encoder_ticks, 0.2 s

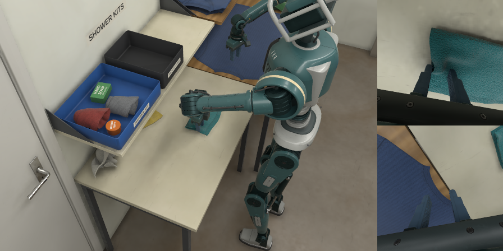R joints 96 67 -123 111 -97 63 -116, 389 -331 938, -1 1 -100, 33 94 1, 34. L joints 76 17 -124 86 -103 51 -102, 406 75 800, 0 -2 -100, 0 -100 2, 30. Torso joints 503. Base. Camera -87 1227 2255, 28 -59 -76, -91 -42 -1
3138,2811,652,3307,941,2770,725,34,2918,2241,633,3031,876,2624,887,30,503,0,0,2048

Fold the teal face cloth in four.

3138,2811,652,3306,941,2770,725,34,2914,2239,632,3024,876,2622,885,30,503,0,0,2048
